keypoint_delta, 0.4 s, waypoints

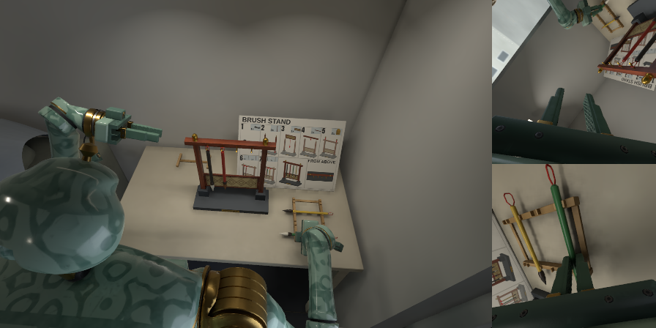R 225 868 430, 3 86 50, -6 51 -86, 9. L -220 434 483, 97 25 1, -12 42 90, 33. Base. Camera 893, 1 74 67, 100 -2 0

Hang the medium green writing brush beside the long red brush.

R500430498466504492476496507 L500500500 B500500500
